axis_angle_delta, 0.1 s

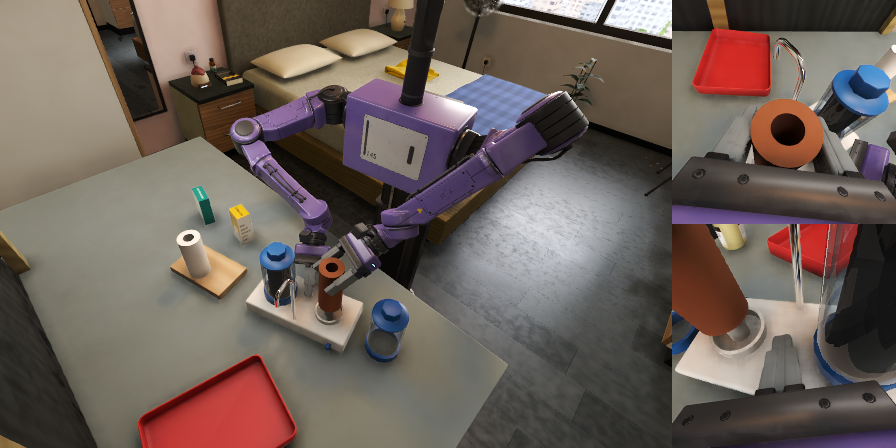R 528 9 62, 73 43 -54, 51 -86 0, 0. L 548 75 195, 72 -44 -53, -52 -85 0, 62. Base. Camera 949 352 834, -61 -39 -69, -57 82 4

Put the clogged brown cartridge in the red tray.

right position: 0.0 -0.1 -0.7; rotation: -0.42 0.90 -0.10 1.6
left position: 1.1 0.3 -0.2; rotation: 0.14 0.98 -0.17 0.2; gripper: 5.2
base: 0.0 0.0 0.0
